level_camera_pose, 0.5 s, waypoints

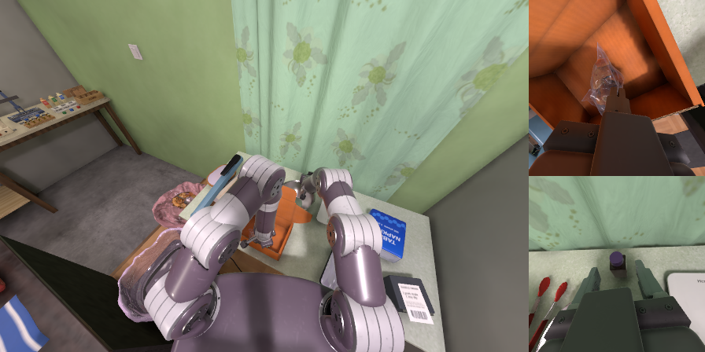R 257 756 665, 23 61 76, 96 0 -30, 65. L -1 799 328, 0 97 24, 30 22 -93, 2. Base. Head 5 48. Camera 1581, 0 74 67, 100 0 0
R564689416523561576596500470065 L500700332500597524530522407002 B500500500 E500500

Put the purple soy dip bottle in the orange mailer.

R567695423525568569594500467065 L500700332500597524530522407022
